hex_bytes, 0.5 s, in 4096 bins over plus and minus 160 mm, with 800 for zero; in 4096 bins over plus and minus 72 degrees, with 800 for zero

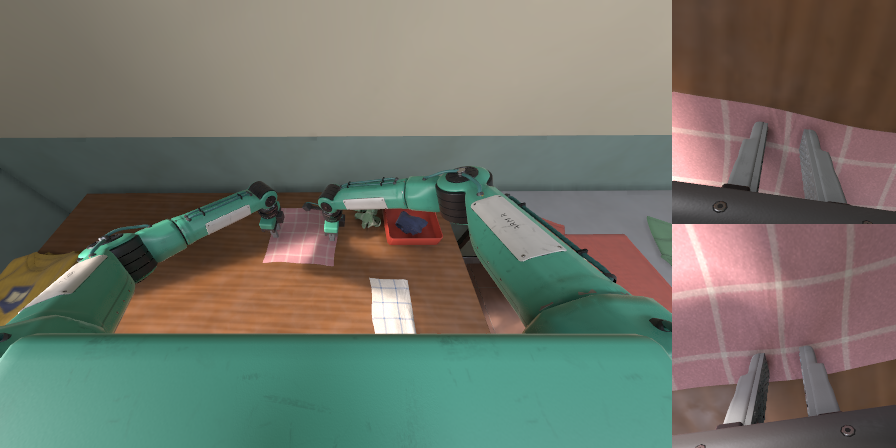R -13 744 480, 0 100 0, 7 0 100, 26. L -234 745 496, 0 100 0, 7 0 100, 27. Base. Head 0 54. Camera 1538, 0 81 58, 100 0 0

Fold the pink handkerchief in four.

8037FA8017FB7FF7FFD77808802802802803807D77800800800800800
